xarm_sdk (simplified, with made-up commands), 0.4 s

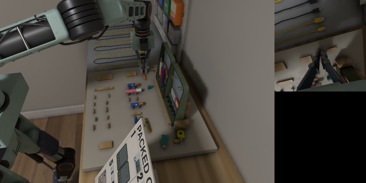R 572 282 45, 1 -3 -100, 100 -1 1, 7. Base. Camera 449 -481 618, 8 73 -68, 99 -15 -4
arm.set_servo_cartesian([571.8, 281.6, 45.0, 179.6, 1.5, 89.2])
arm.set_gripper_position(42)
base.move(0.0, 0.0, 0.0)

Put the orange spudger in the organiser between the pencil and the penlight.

arm.set_servo_cartesian([573.5, 278.0, 59.0, 178.3, 0.7, 85.7])
arm.set_gripper_position(3)
base.move(0.0, -0.1, 0.0)
